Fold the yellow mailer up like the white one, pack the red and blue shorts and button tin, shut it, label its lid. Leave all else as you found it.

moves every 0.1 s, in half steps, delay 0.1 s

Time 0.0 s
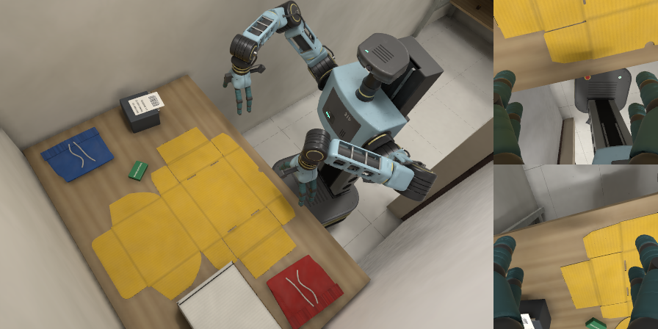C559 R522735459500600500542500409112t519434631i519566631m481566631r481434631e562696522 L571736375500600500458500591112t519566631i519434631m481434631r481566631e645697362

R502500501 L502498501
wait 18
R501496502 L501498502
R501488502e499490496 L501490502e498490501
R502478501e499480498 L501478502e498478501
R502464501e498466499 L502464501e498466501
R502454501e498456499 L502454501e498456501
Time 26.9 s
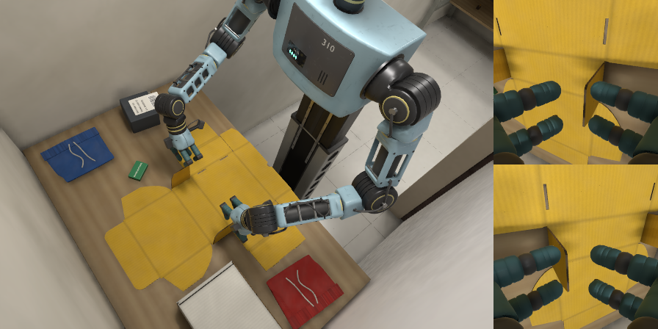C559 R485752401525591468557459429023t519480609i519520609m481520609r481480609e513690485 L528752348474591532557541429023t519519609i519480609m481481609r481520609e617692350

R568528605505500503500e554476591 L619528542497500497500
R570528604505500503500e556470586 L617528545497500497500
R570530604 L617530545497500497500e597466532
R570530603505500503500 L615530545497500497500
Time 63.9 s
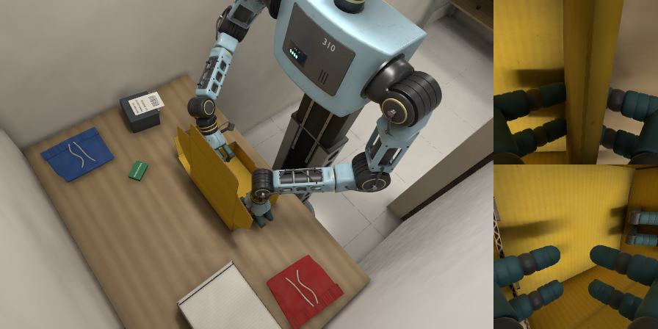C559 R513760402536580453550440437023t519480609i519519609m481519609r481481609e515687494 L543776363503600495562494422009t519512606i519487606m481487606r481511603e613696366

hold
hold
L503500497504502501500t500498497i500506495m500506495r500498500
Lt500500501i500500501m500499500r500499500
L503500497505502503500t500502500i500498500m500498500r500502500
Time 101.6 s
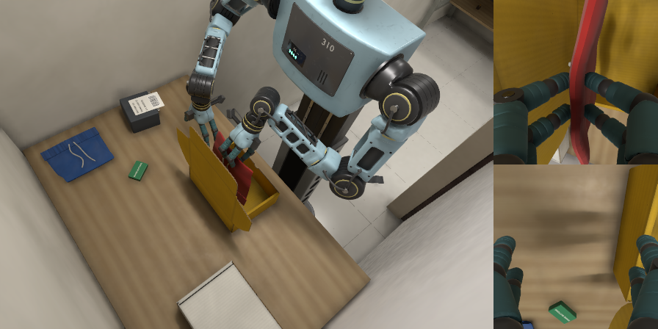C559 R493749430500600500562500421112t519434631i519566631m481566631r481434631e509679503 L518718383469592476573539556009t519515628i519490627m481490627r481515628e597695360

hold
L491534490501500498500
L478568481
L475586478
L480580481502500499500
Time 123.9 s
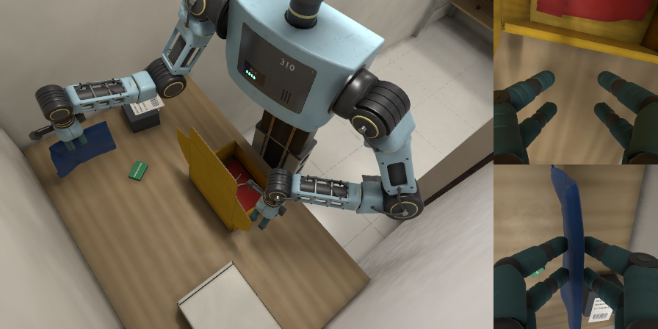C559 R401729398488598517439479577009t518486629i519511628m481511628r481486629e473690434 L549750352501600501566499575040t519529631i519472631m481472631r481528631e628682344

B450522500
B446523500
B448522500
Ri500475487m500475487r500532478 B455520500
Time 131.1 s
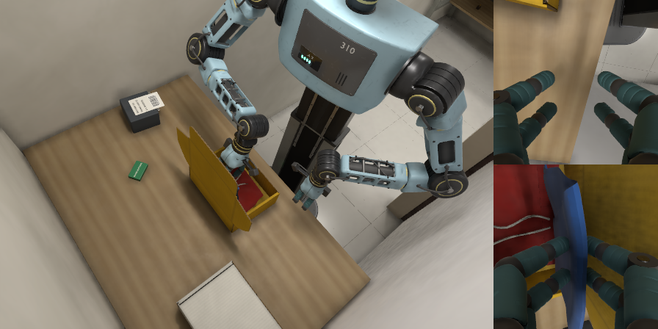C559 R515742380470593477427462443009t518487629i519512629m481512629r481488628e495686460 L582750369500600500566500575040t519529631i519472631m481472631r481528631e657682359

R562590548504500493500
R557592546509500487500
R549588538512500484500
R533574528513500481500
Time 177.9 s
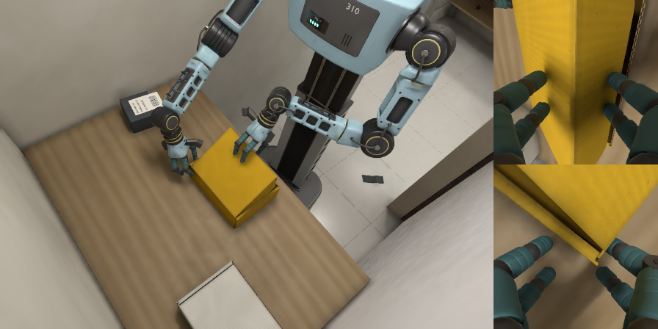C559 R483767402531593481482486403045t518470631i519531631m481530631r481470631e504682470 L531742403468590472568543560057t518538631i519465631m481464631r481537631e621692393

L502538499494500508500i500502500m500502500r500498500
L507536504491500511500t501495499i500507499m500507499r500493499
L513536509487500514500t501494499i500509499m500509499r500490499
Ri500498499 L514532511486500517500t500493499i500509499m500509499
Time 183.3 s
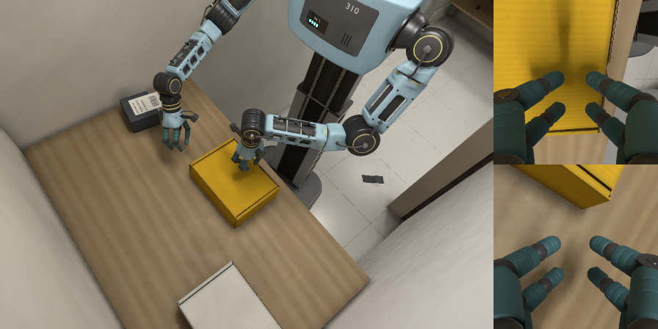C559 R473755420511588454461462416030t518477631i519522630m481522631r481478630e509686509 L533744395505600504576494565017t518516631i519483631m481483631r481517630e607687390

R484496588483538522500e562492597 L494498452492500507500t500490497i500514495m500514495r500486495e503490476
R486498594486538525500 L495498454492500509500t500498499i500503499m500503499r500497499
R487498598489538526500 L495498456494500508500t500494498i500509497m500509497r500492497
R488500601491538528500 L495498454494500508500t500505502i500494503m500494503r500506503
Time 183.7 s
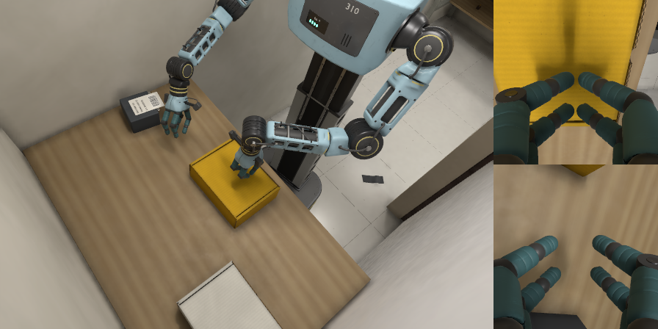C559 R470755434489584446449449431032t518475631i519524631m481524631r481476631e520685525 L531744387501600500576499565002t518510629i519492628m481492628r481508628e608686386

R489502605492538529500 L495498454494500508500
R488504608492538529500 L493500454494500508500
R488506608492536529500 L495500456494500508500
R487506606492536529500 L495498454492500507500
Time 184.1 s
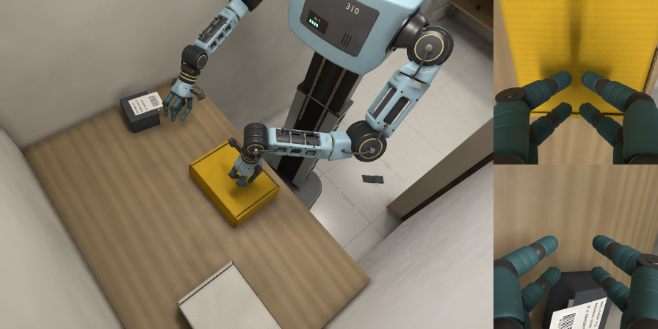C559 R467755452464577447445437445032t518475631i519524631m481524631r481476631e535682534 L530744379496600497576505565010t518514631i519487631m481487631r481513630e609685384

R489508603490536530500 L495498454492500507500
R489508597490538530500 L493498454494502508500
R489508589488538531500 L493500454494500508500
R490510578489536528500 L493500456494500508500
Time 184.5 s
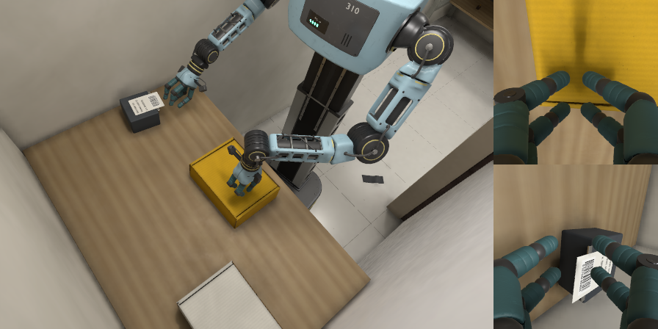C559 R463755469442566452447425461032t518475631i519524631m481524631r481476631e551681534 L528744371492599493576510565011t518514631i519487631m481486631r481513631e609684381

R493508554491526519500 L497500470
L499498484
hold
hold
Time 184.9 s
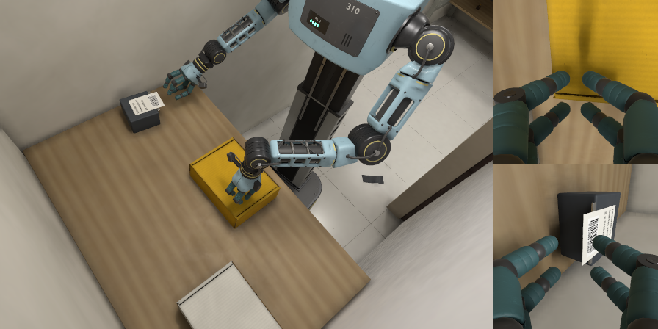C559 R462756478430557458450418471032t518475631i519524631m481524631r481476631e557682531 L527744366490599491575514565011t518514631i519487631m481486631r481513631e609683380

hold
hold
hold
hold
R502498501 L504500501
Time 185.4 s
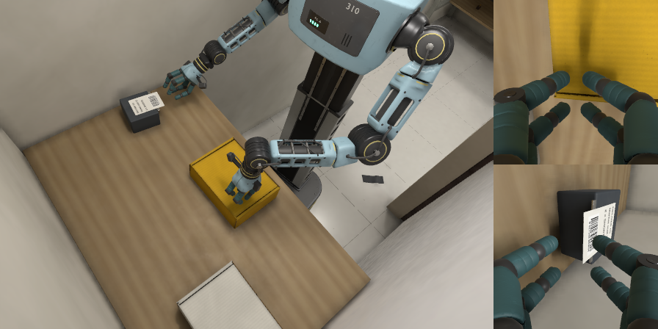C559 R462756478429557459450418472032t518475631i519524631m481524631r481476631e557683531 L527744366490599491575514564011t518514631i519487631m481486631r481513631e609683380

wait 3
R470516482 L502498499
R439530464
R429530458
R444516466
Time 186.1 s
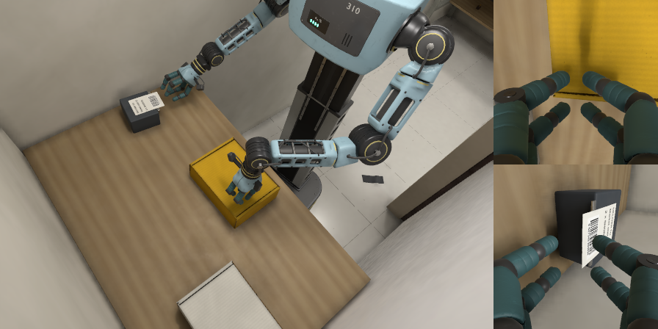C559 R454760473429557458451418472032t518475631i519524631m481524631r481476631e549687526 L528744366490599491575514564011t518514631i519487631m481486631r481513631e609683380

R470504482
hold
hold
Rt500506500i500495500m500495500r500504500
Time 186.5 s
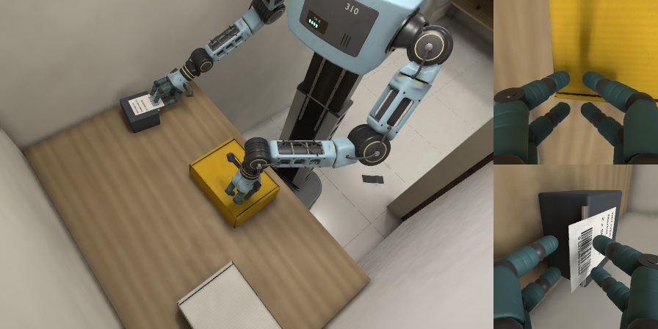C559 R450761471429557459450418472032t518475631i519524631m481524631r481476631e546688524 L527744366490599491575514564011t518514631i519487631m481486631r481513631e609683380

hold
Ri500495500r500504500
Rt500506500i500495500m500495500r500504500
Rt500506500i500495500m500495500r500504500
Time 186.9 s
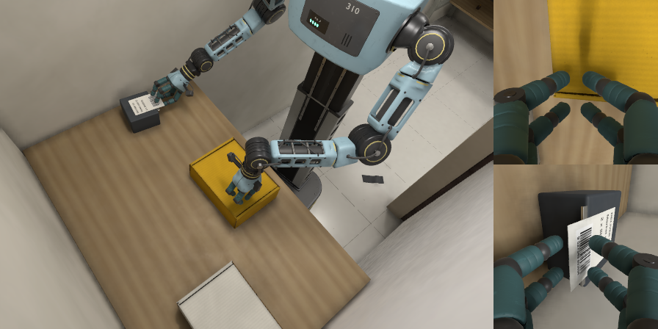C559 R450761471429557459450418471022t518481631i519519631m481519631r481479631e546688524 L527744366490599491575514564011t518514631i519487631m481486631r481513631e609683380

Rt500506500i500495500m500495500r500504500
Rt500506500i500495500m500495500r500504500
Rt500506500i500495500m500495500r500504500
Rt500506500i500495500m500495500r500504500
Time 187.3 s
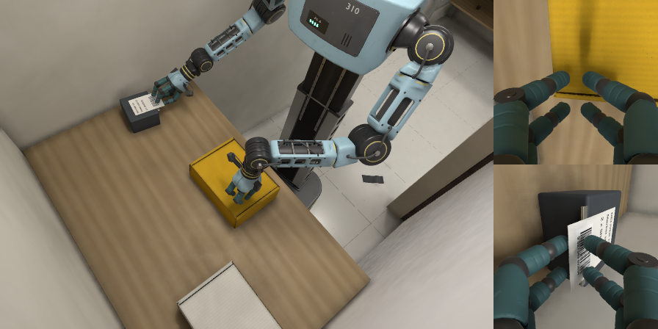C559 R450761471429557459450418472008t518489631i519513631m481513631r481484631e546688524 L527744366490599491575514564011t518514631i519487631m481486631r481513631e609683380

Rt500506500i500495500m500495500r500504500
Rt500505500i500495500m500495500r500504500
Rt500501499i500499499m500498500r500504500
Rt500500499i500500499m500500499r500501500
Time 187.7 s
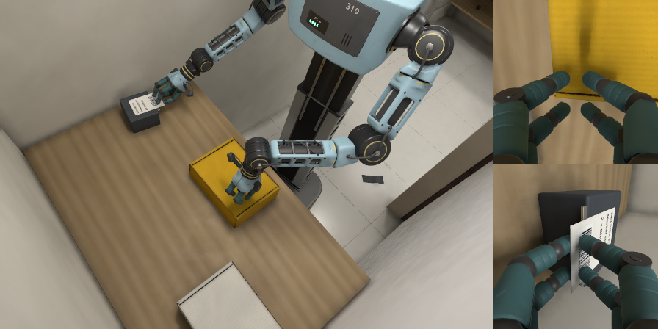C559 R450761471429557459450418472000t518493632i519510632m481510631r481488631e546688524 L527744366490599491575514564011t518514631i519487631m481486631r481513631e609683380

Rt500510495i500487494m500488494r500510496
Rt500517491i500476487m500477487r500520489
Rt500522488i500469481m500470482r500527483
Rm500471482r500524485
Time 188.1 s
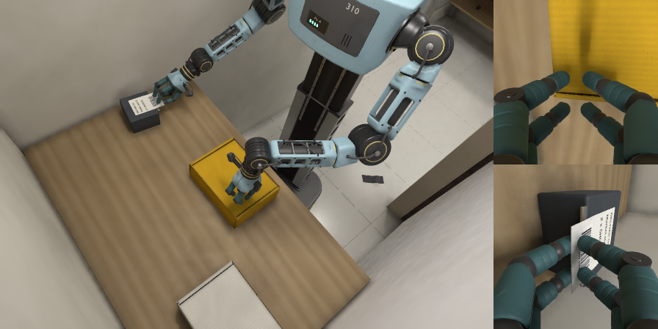C559 R450760471429557458451418472000t518496630i519508630m481508630r481494629e546688524 L527744366490599491575514564011t518514631i519487631m481486631r481513631e609683380

R509498504
R515494508r500521487
R525486514
R535474519
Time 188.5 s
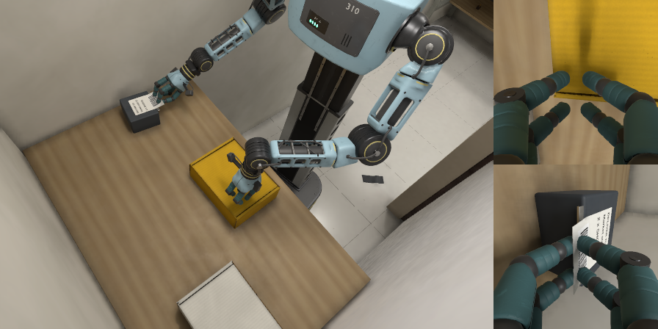C559 R450760471429557458451418472000t518497630i519508630m481508630r481496628e547688525 L527744366490599491575514565011t518514631i519487631m481486631r481513631e609683380

R547448526
R545422524t500517490i500469480m500471482r500519488
R532410518
R517408509
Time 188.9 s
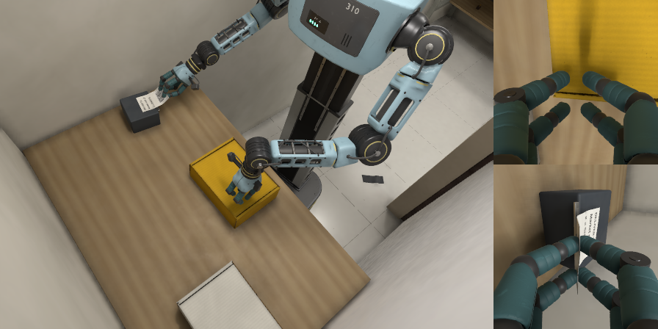C559 R457751475429557459450418472000t518498630i519508631m481506630r481496628e556683530 L528744366490599491575514564011t518514631i519487631m481486631r481513631e609683380

R510410505
R507416504
R507438502
hold
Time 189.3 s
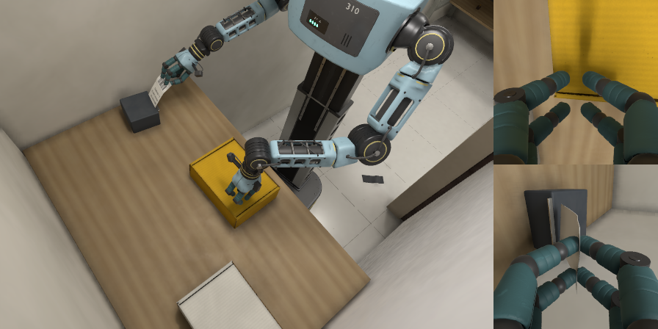C559 R458735476429558459450418471000t518498630i519508631m481506630r481495628e561678534 L527744366490599491575514564011t518514631i519487631m481486631r481513631e609683380

hold
hold
hold
hold
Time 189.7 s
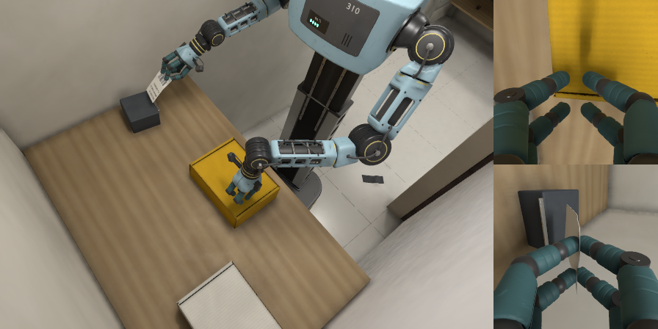C559 R459734476429557459450418471000t518498630i519508631m481506630r481495628e561678534 L527744366490599491575514564011t518514631i519487631m481486631r481513631e609683380

R502498501
R504496499499500498500
R504492484498498486500
R507488467498496471500e466508504
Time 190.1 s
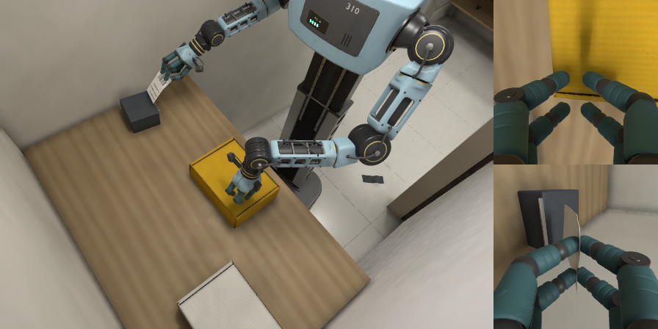C559 R459734476430558459450418472000t518498630i519508631m481506630r481495628e560678535 L527744366490599491575514564011t518514631i519487631m481486631r481513631e609683380

R510482447498494459500
R514480435501492454500
R520474419505492455500
R527470407510492457500
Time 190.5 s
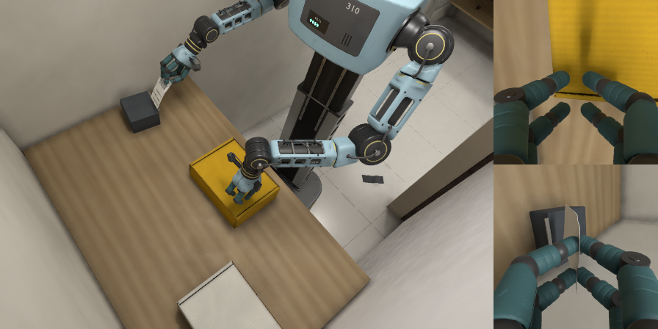C559 R460731467446572456433432470000t518498630i519508631m481505630r481495628e551682534 L527744366490599491575514564011t518514631i519487631m481486631r481513631e609683380

R537468393516492464500
R549468383523490472500
R561472382525490484500t500516491i500469479m500474482
R570476384526490495500
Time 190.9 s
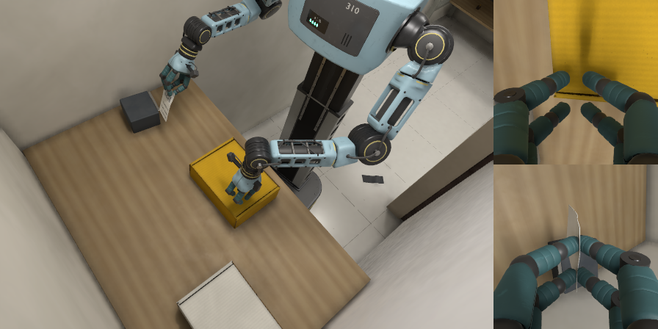C559 R467727448464585462423450461000t518498630i519508631m481505630r481495628e538689523 L527744366490599491575514564011t518514631i519487631m481486631r481513631e609683380

R580482389521490506500
R587488393517488514500
R595494399512488519500
R601502404507488523500
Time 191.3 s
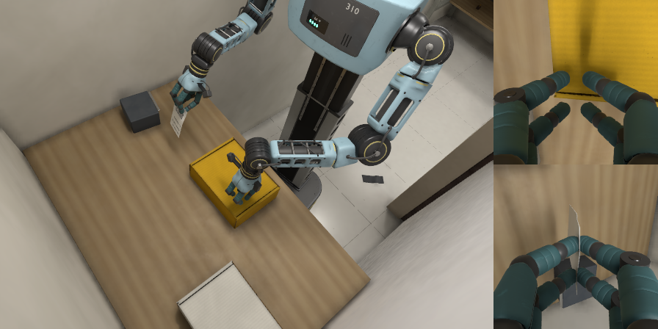C559 R480724430463588471427453450000t518498630i519508631m481506630r481495628e536694510 L527744366490599491575514564011t518514631i519487631m481486631r481513631e609683380

R607508410499490525500
R611514415493490527500
R614518421487490527500e542504479
R613524425483490526500e541502484
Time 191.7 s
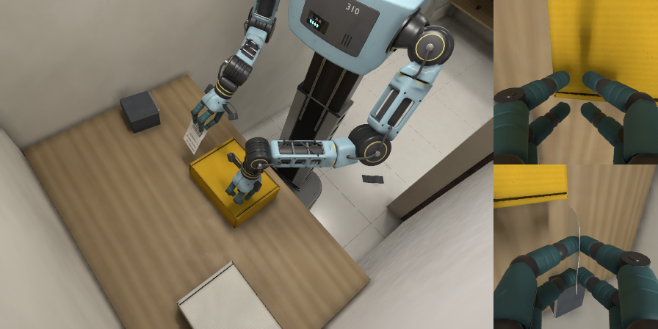C559 R497726414451582469438443446000t518498630i519508631m481506630r481495628e542696504 L528744366490599491575514564011t518514631i519487631m481486631r481513631e609683380

R615530431476492526500e540500488
R616536433471494523500
R617540437467494522500
R610544441464494519500 L499498504
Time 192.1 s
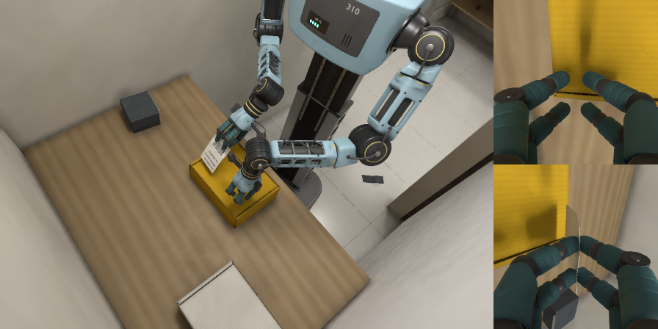C559 R516731401441569457450428453000t518498630i519508631m481506630r481495628e550695501 L528744366490599491575514564011t518514631i519487631m481486631r481513631e609683380

R580558460472496512500 L490500515
R545572485i500468478r500519489 L478504531501500498500
R525578507 L469508544505500494500
R519574522 L468514555506500492500
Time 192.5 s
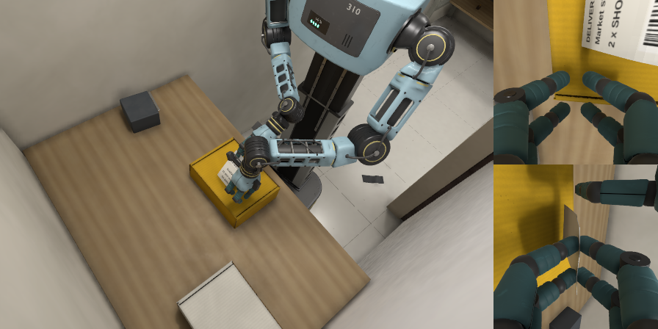C559 R529740394437557447457418463000t518498630i519508630m481505630r481495628e553695498 L526744368490599492575513565011t518514631i519487631m481486631r481513631e606683382

R522562525 L471518565508500491500
R522550525 L473524572508500491500
R517532516 L477534571510500491500
L481546562509500489500
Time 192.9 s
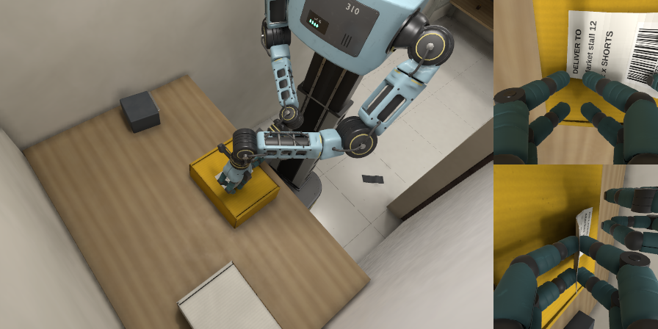C559 R533751398437557447457418463000t518498630i519508630m481505630r481495628e553695498 L520749381496600497576505565011t518514631i519487631m481486631r481513631e598682388

R503506503 L489550541
L494544521
L500528506
L502514501
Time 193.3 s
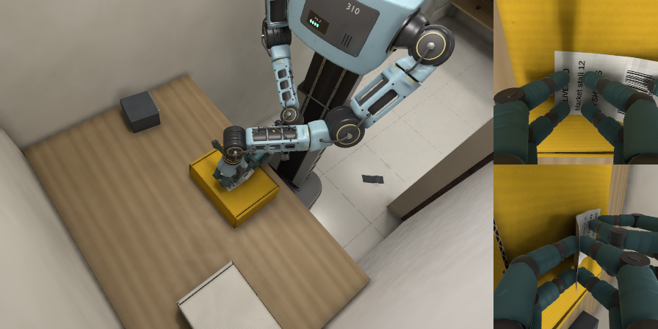C559 R533752398437557447456418463000t518497630i519507630m481506630r481495628e553695498 L518756386500600499576500565011t518514631i519487631m481487630r481513631e592680393

hold
Li500499501
Lm500498502r500501501
hold
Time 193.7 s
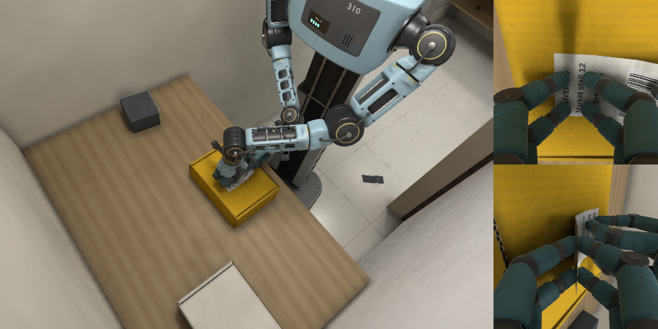C559 R533752398437557447457418463000t518497630i519507630m481506630r481495628e553695498 L518756386499600499576501565011t518514631i519487630m481488630r481513631e592680393

Lm500497502
Rt500513493i500476485m500479487r500514493 Lt500500501
Rt500505498i500491496m500492496r500505498 Li500498502m500496502
Rt500499500i500501500m500501500r500499500
Rt500497500i500503500m500503500r500497500 Lm500496502r500501501
Rt500495500i500505500m500505500r500495500 Lm500495502
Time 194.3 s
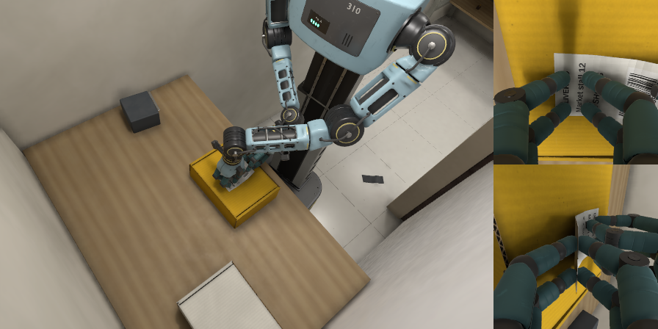C559 R533752398437557447456418463000t518495631i519508631m481507630r481494628e553695498 L518756386499600499576501565011t518514631i519487631m481488631r481513631e592680393

Rt500483500i500514500m500515500r500483502
Rt500481499i500511500m500512500r500479502
Rt500482499i500508500m500509501r500477502 Li500497501
Rt500489499r500481502 Lm500495502
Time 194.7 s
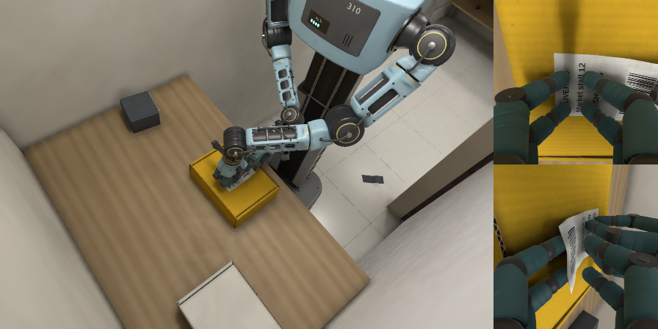C559 R533752398437557447456418463027t518477631i519520631m481519630r481477629e553695498 L518756386499600499576501565010t518514631i519487631m481487631r481514631e592680393

Rt500496500i500499500m500500501r500493502 Lm500494502r500502500
Rt500502501m500499500r500501501 Lt501501500
R506500505t500503501r500503501
R506498507
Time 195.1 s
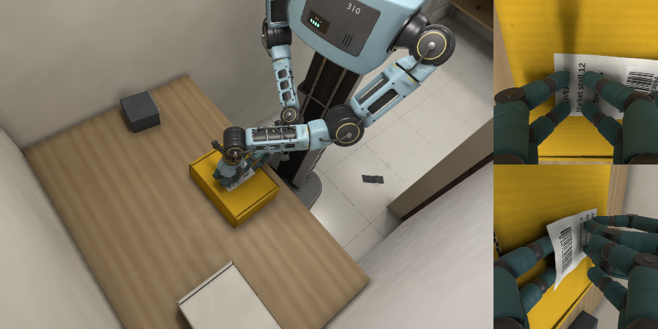C559 R533752398437557447456418463028t518475631i519519631m481520631r481475630e553695498 L518756386499600499576501565011t519514631i519487631m481487631r481514631e592680393

R506496507t500502500r500502500 Lt500501500m500493502
R509496508r500501500 Li500496502
R512496511t500499500r500499500
R514496513t500498500i500501500m500501500r500497500 Lm500492502
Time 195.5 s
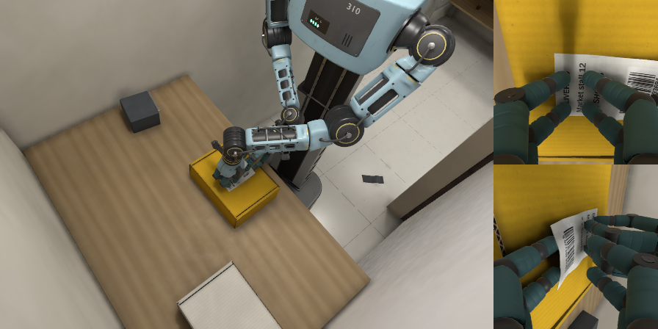C559 R534752399437557447457418463025t518478631i519519631m481519631r481477631e553695499 L518756386499600499576501565011t519514631i519487631m481488631r481515631e592680393

R514496513t500497500i500502500m500502500 Li500495502
Lr500500501
Li500494502m500492502
Rt500500499r500497499 Li500493503m500492503r500499501
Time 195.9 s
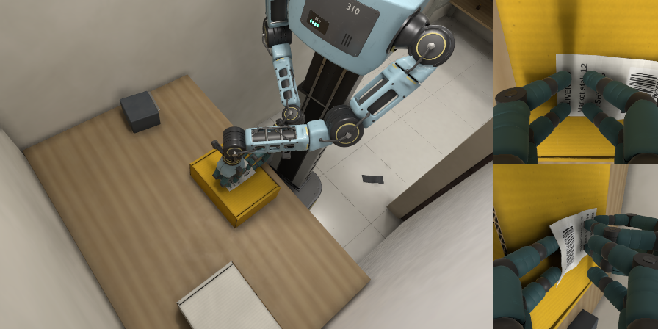C559 R535751399437557447457418463029t518475631i519520631m481521631r481476631e554695500 L518756386500600500576501565010t519514631i519488630m481487630r481515631e592681393

Rt500501500i500503500m500503500r500500499
Ri500504500r500501500
Lt500499500i500494502
Lr500501500
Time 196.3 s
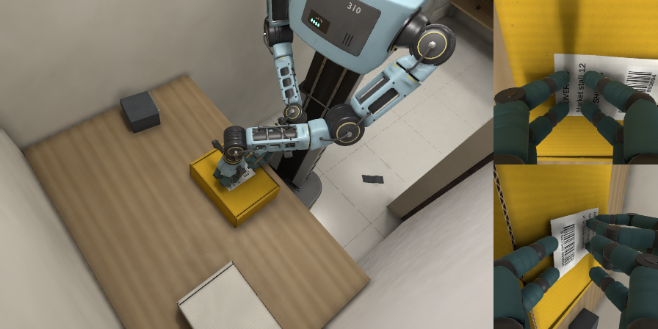C559 R536751400437557447456418463032t518476631i519523631m481523631r481475631e554695500 L518755386499600499576501565011t519514631i519487631m481486631r481513632e592680393

R495502497m500501500
R493504496
hold
Li500493502
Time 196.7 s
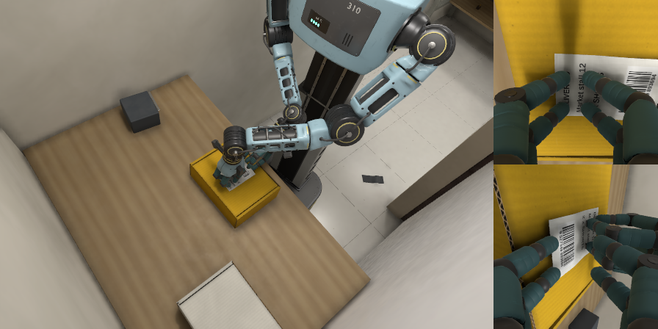C559 R535751400437557447456418463032t518476631i519524631m481524631r481476631e554695499 L518756386499600499576501565011t519514631i519487631m481486631r481514631e592680393

hold
hold
R509498508t500498500i500502500m500502500r500498500
R520496519t500496500i500504500m500504500r500496500 Lm500494502
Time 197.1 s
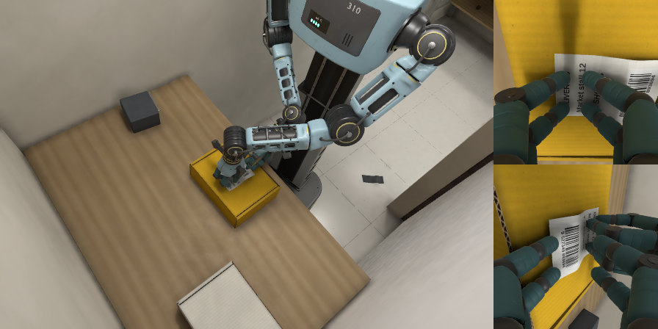C559 R535752400437557447456418463032t518476631i519524631m481524631r481476631e554695500 L518756386499600499576501565010t519513631i519487631m481486631r481514631e592680393

R532494530 Lt500501500r500501500
R538492537 L501508498i500492503
R535488554e502490549 L501492498
R526482576 L507474502
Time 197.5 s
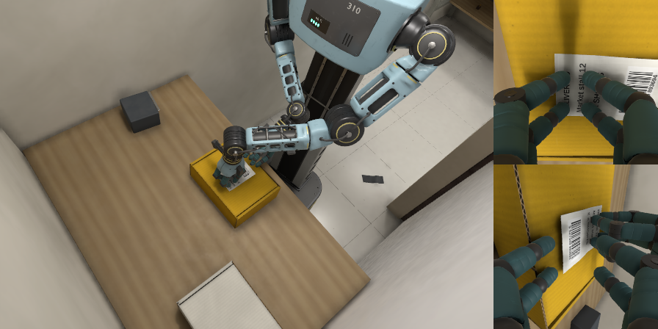C559 R540750405438557447456418463040t518472631i519528631m481528631r481472631e556694505 L518756386499600499576501565011t519514631i519487631m481486631r481514631e592681393

R508476598503500497500 L533474526i500493502m500495502
R492468609508500491500 L558486550i500501499m500502499r500499500e567536493
R473458614511500488500 L559512553i500505498m500505498
R463452607513500486500 L542530538i500506498
